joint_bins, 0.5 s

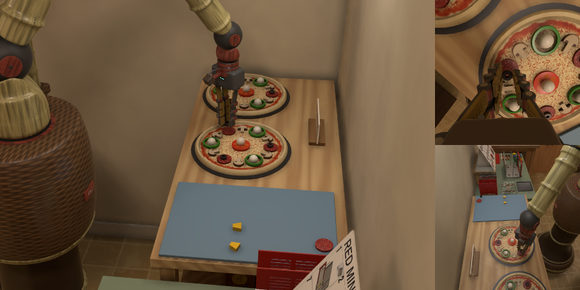R joints -41 32 33 80 0 34 -19, 496 404 61, 1 0 -100, 87 -50 1, 19. Torso joints 339. Base. Camera 827 -1168 1042, -19 81 -56, 97 22 0

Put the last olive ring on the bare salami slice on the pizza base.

128 134 130 124 128 123 128 36 128 128 128 128
